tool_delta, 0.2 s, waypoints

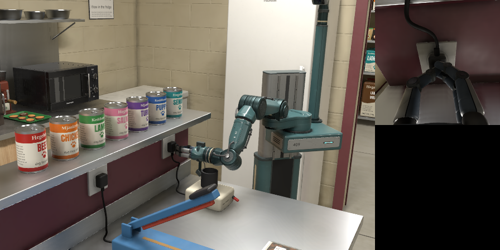R -28 525 1560, -85 0 52, -52 -1 -85, 0, tips 0 0 120, 10 1 121, -10 0 122. Camera 1594, 0 27 96, 100 -2 0

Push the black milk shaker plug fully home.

R500500505500500500500t500522483i500482489m500481488
